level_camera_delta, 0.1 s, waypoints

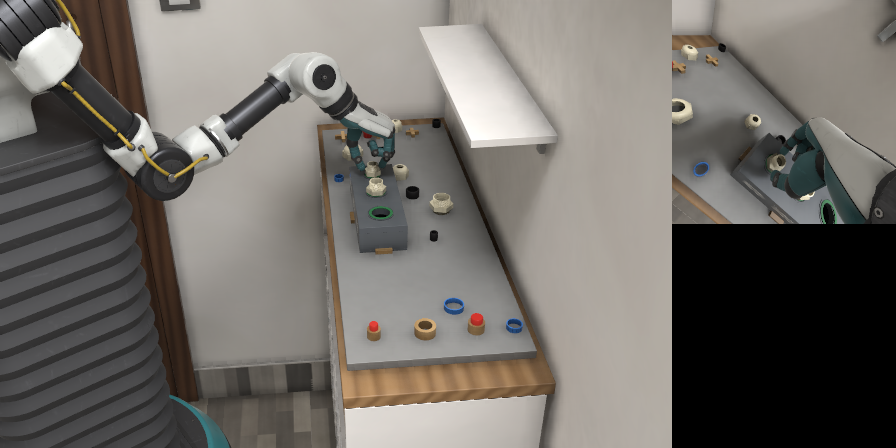R 44 702 1305, 0 100 -1, 97 0 23, 14, tips 15 26 124, 15 67 125, 7 44 74, -10 41 66, -21 39 59. Base. Camera 796, -2 54 84, 100 3 0

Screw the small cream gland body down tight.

R500500501501391500492t500505499i500497500m500500500l500499501 B499500500
